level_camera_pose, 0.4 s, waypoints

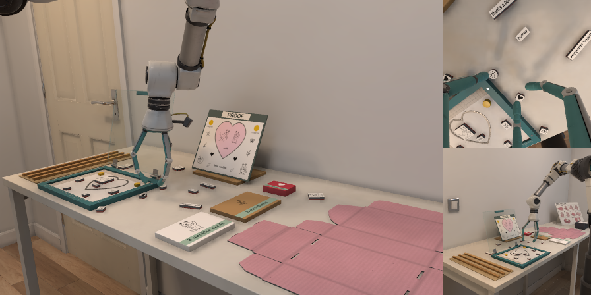R -203 345 1084, -13 99 3, -32 -1 -95, 64, tips 0 -67 199, 21 12 199, -21 12 200. Base. Camera 394, -1 23 97, 100 4 0
R449586521487599503468499405064t500500500i500500500m500500500 B500500500

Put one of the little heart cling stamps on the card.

R448585521488599503469499405061t500503500i498499500m503499500
